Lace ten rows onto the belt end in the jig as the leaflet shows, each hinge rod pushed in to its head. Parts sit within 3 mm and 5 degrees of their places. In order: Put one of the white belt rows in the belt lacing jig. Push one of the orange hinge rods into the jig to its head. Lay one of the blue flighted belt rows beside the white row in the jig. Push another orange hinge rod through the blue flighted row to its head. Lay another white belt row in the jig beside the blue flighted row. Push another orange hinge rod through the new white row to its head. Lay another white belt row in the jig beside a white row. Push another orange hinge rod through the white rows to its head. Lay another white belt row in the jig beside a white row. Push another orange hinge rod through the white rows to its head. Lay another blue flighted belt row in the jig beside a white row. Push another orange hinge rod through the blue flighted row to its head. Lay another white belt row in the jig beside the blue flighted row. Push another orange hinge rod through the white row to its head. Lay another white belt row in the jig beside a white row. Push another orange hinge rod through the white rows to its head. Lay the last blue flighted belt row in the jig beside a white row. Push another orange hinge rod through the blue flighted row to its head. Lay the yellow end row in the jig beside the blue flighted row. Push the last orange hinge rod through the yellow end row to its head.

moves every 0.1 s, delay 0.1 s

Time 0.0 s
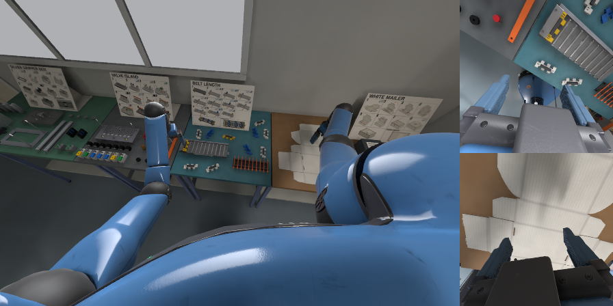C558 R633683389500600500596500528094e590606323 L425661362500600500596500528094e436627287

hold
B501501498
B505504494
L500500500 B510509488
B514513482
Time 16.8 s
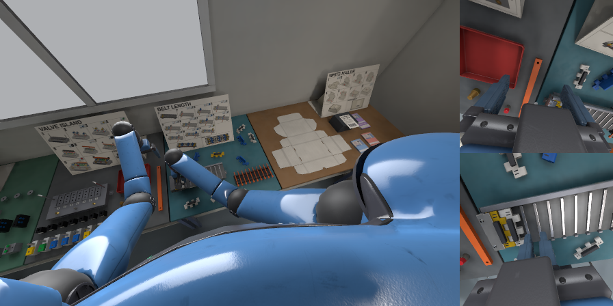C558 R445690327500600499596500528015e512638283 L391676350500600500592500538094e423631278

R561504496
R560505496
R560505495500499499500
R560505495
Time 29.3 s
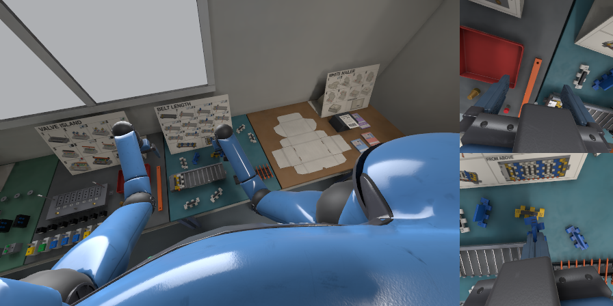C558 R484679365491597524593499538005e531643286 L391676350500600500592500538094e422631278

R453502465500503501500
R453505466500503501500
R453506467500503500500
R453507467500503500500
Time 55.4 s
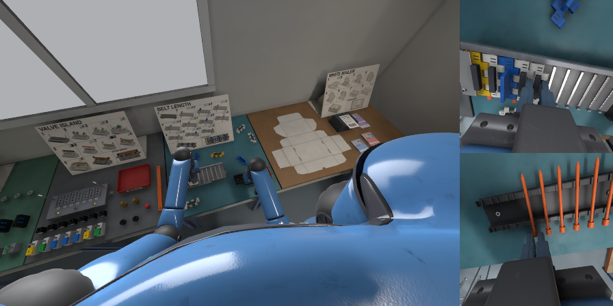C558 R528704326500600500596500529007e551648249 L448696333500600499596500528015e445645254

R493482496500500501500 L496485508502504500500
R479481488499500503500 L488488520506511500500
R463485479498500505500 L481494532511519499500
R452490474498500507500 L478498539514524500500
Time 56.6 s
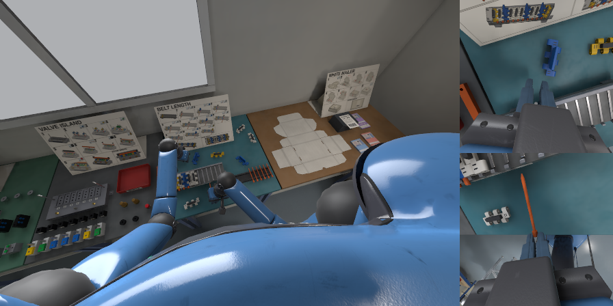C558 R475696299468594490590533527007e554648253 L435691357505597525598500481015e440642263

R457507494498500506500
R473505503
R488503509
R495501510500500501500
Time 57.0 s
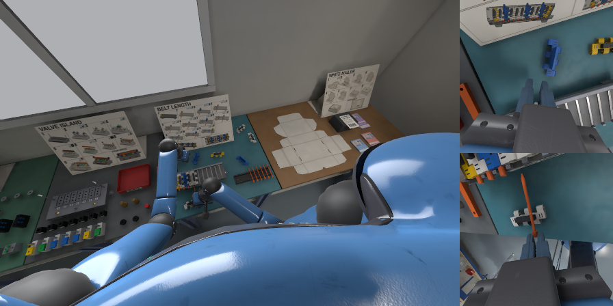C558 R456698296460591488587542525007e547649260 L435691357505597525598500481015e441642263

R497500508
R499500505
hold
hold
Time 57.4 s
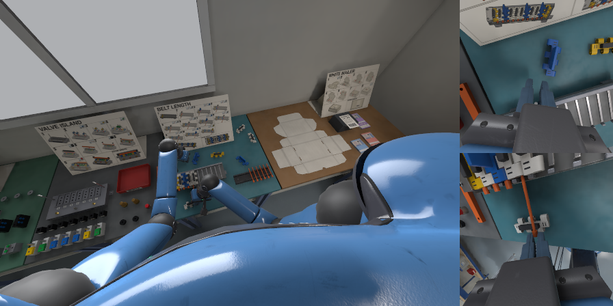C558 R455699299459591488587542525007e545649261 L435691357505597525598500481015e440642263

hold
R498500507
R495499515
R493499522
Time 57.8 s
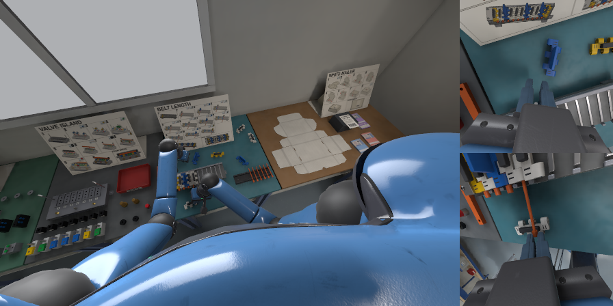C558 R454699302459591488587542526007e543649263 L435691357505597525598500481015e440642263

R493500526
R492500527
R493499526
R494499521
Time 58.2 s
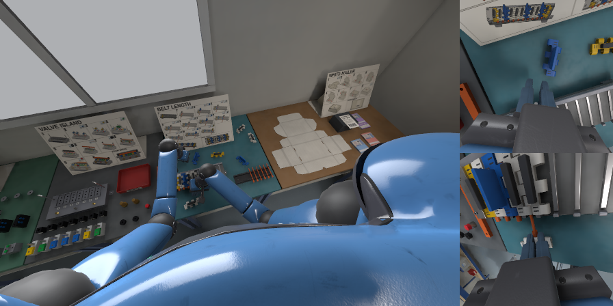C558 R451699312459591488587542525007e537648267 L435691357505597525598500481015e441642263

R496500514
R498500508
R499499504500500500510
R500499500500500500508
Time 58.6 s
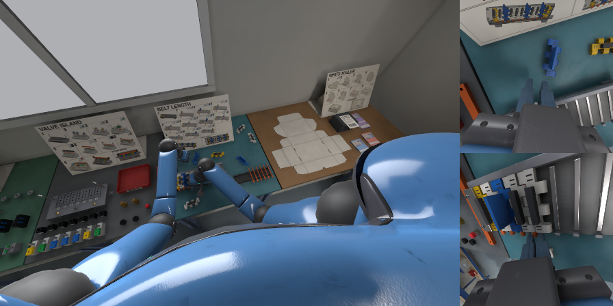C558 R449699318460591488587542525007e533647272 L435691357505597525598500481015e440642263

hold
hold
hold
hold
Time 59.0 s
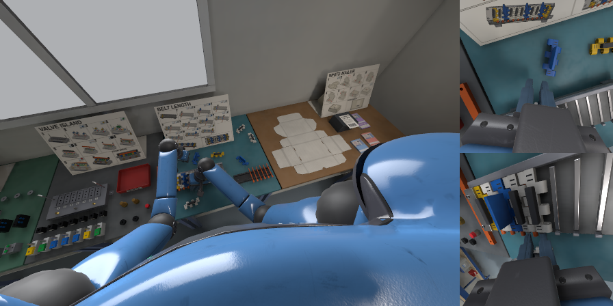C558 R449698318460591488587542525015e533647272 L435691357505597525598500481015e440642263

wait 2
R504493496501500500533
R511486494
R522482502502502499500
R533481514503503498500
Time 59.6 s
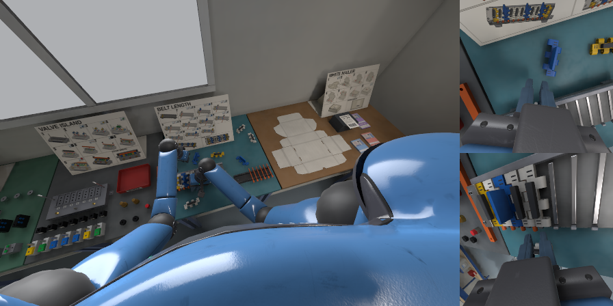C558 R452695316459591489587542526017e535647270 L435691357505597525598500481015e441642263

R541485528505504497500
R544492538507505496500
R543497544508507496500
R542499547510508495500
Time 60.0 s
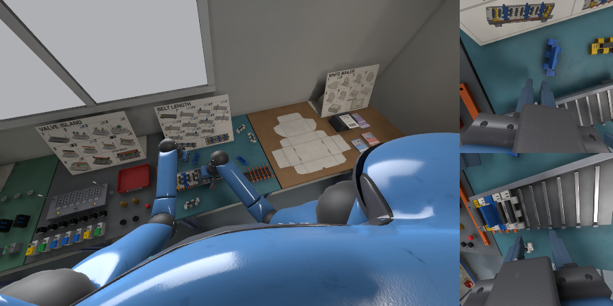C558 R468689328463593498590537523048e540648268 L435691357505597526598500481015e440642263

R541501548511508495500
R539502550512508495500
R538502552513509495500
R536502553514510496500
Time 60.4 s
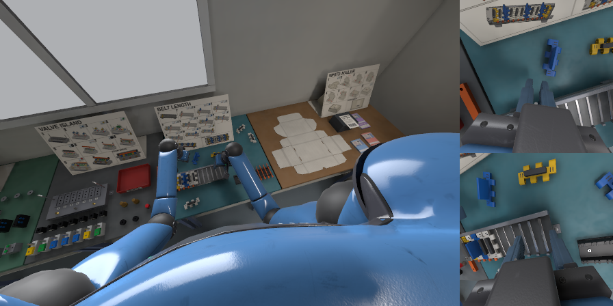C558 R486689349469594517595528517048e542648270 L435691357505597525598500481015e440642263

R534503555514510496500
R533503556514510497500
R530502557515509497500
R528502558515509497500
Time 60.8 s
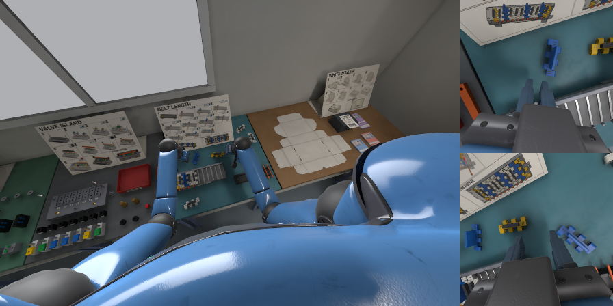C558 R503690376479588542598520506048e541647277 L435691357505597525598500481015e440642263

R526502558514508498500
R523501559513507499500
R518501560512507499500
R515500560511506499500
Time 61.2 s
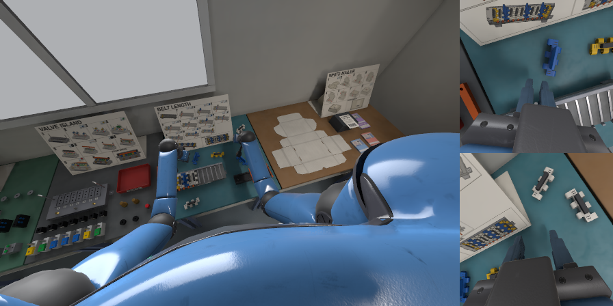C558 R512691399486580559598517500048e541644287 L435691357505597526598500481015e440642263

R510500558509505500500
R505499553507504500500
R501498540504502500500
R500498527502501500500
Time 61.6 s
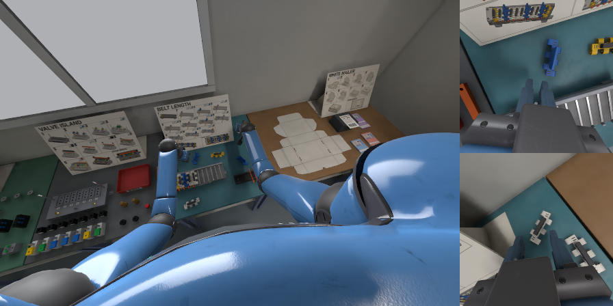C558 R517692424492571570598517494048e538635306 L435691357505597525598500481015e440642263

R500499513
R500499503501500500500
hold
hold
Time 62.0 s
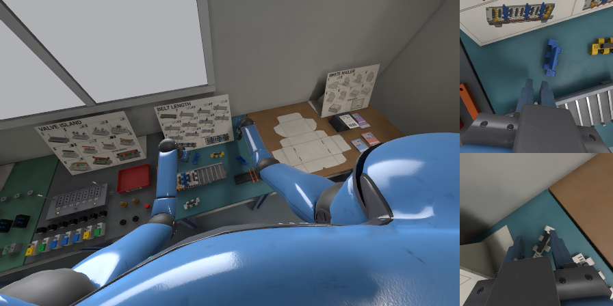C558 R517692431492570571598517494048e537630313 L435691357505597525598500481015e440642263

R500505500500504500491
R499512500500508500500
R498515499500509500500
R499516498500509500500
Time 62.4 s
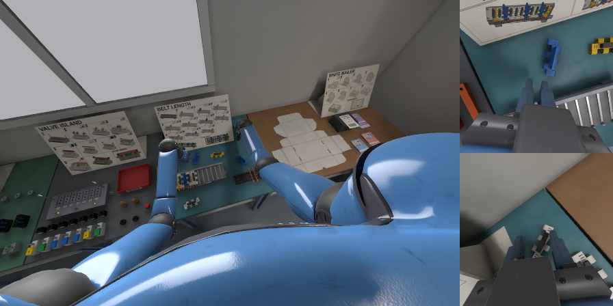C558 R517694431496570572598517488048e535629315 L435691357505597525598500481015e440642263

R500515499500506500500
R500513499
R500507499
hold
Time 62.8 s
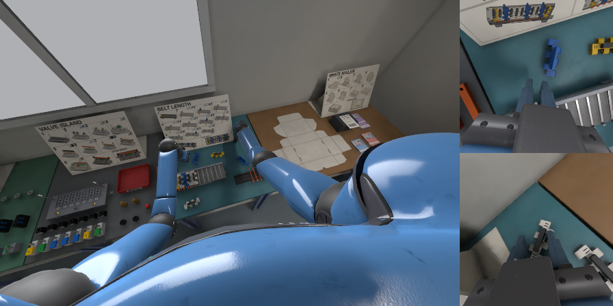C558 R516701431503570572596517480039e533624319 L435691357505597525598500481015e441642263

hold
R500500500500500500462
hold
R500499500
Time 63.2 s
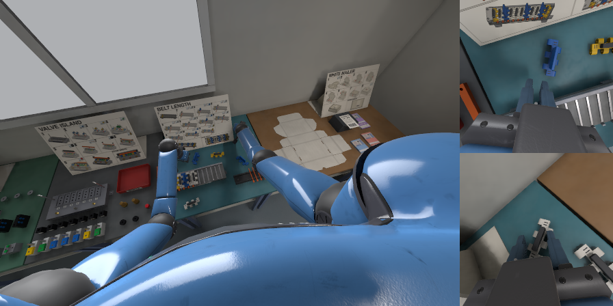C558 R516702431503570572596518480039e532624320 L435691357505597525598500481015e440642263

hold
hold
hold
hold
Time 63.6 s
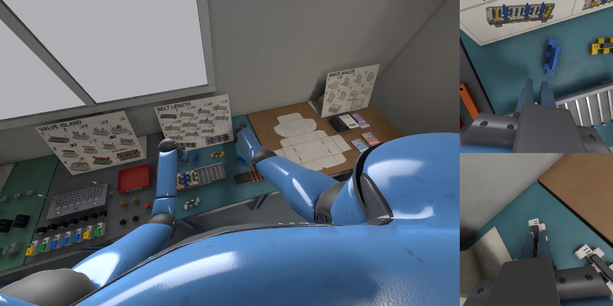C558 R516701431503570572596518480009e532624319 L435691357505597525598500481015e440642263

hold
R501496495
R502490489
R502487479500499499500
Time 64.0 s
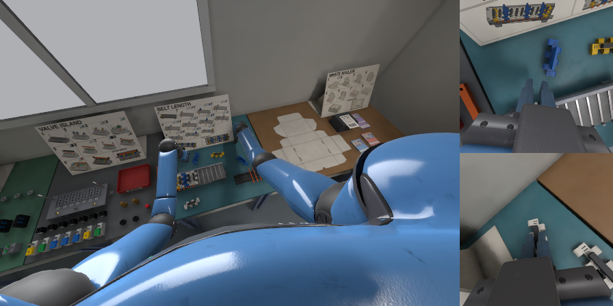C558 R517700429503570571596517479008e533626317 L435691357505597525598500481015e441642263

R502487469500498499500
R500488460500497499500
R494487452499495498500
R487487448498494497500
